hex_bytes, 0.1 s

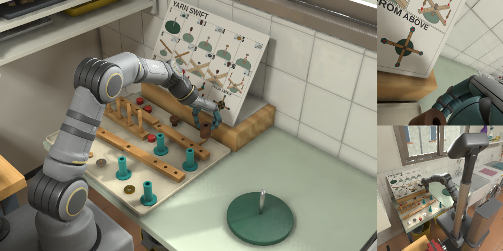R 52 874 1142, 1 100 0, 100 -1 -2, 27, tips 13 18 104, 18 58 106, 3 58 105. Base. Camera 991, 0 61 79, 100 0 0

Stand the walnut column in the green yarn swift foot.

6F78937B1800800800D99800800800800800800800800800800800800
